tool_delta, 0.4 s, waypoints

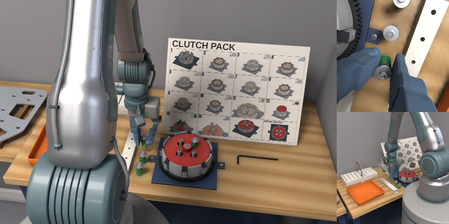R -81 695 706, 0 100 -1, -99 1 13, 18. Camera 754, 0 64 77, 100 0 0

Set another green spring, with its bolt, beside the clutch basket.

R500501525499499500497
